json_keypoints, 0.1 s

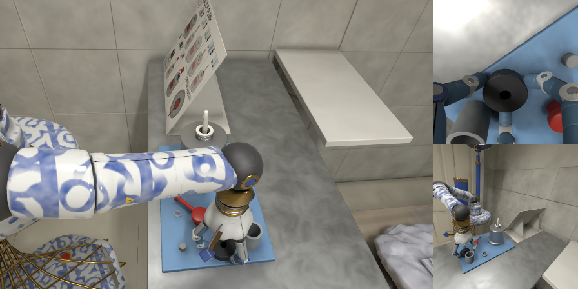R 427 -375 29, 1 1 -100, -6 100 1, 51, tips 0 -35 146, 29 16 146, -29 16 146. Base. Camera 202 -632 644, 41 59 -69, 86 -49 9
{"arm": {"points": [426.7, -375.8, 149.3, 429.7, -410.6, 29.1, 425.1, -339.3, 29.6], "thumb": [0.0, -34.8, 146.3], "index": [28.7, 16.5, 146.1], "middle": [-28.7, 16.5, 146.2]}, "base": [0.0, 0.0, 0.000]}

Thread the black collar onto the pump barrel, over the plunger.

{"arm": {"points": [426.7, -375.8, 149.4, 429.2, -401.9, 29.2, 425.7, -348.0, 29.5], "thumb": [0.0, -23.8, 143.3], "index": [14.8, 8.5, 141.1], "middle": [-14.7, 8.5, 141.2]}}
